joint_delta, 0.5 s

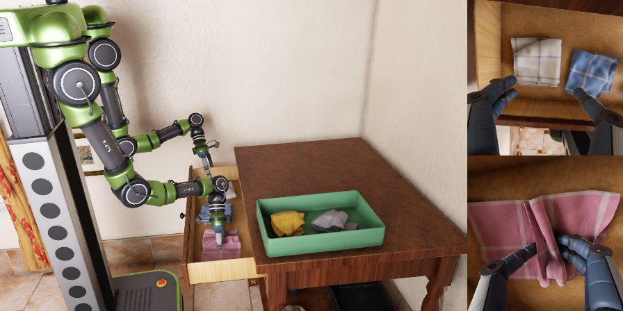R joints -28 8 67 -31 -100 -53, 438 -92 632, 0 1 -100, 13 99 1, 23, tips 0 -17 141, 12 23 144, -12 23 144. L joints 23 -5 104 42 -106 67, 443 286 762, 21 -2 -98, -8 -100 0, 90, tips 0 54 146, 12 -53 147, -12 -52 147. Torso joints 601. Base. Camera 363 -1187 1542, 12 89 -43, 99 -16 -5

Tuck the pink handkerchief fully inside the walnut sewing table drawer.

R499501499499499501572t500460505i500536502m500536502 L500500500500500500501t500500500i500500500m500500500 B500500500
